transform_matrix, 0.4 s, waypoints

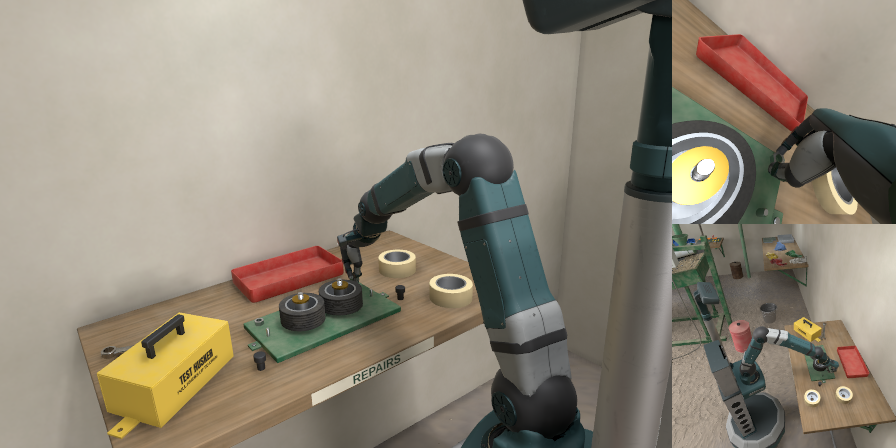R 556 -289 899, -1 0 -100, 85 -52 0, 5, tips 16 33 124, 16 61 125, 6 45 63. Base. Camera -68 630 1434, 55 -76 -34, -82 -56 -7
matrix: 0.523 0.853 -0.006 0.556 0.853 -0.523 0.000 -0.289 -0.003 -0.005 -1.000 0.899; gripper: 0.005; thumb: 0.016 0.033 0.124; index: 0.016 0.061 0.125; middle: 0.006 0.045 0.063
base: 0.000 0.000 0.000

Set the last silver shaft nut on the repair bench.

matrix: 0.526 0.850 -0.003 0.555 0.850 -0.526 -0.005 -0.293 -0.006 0.000 -1.000 0.879; gripper: 0.000; thumb: 0.016 0.047 0.119; index: 0.018 0.045 0.119
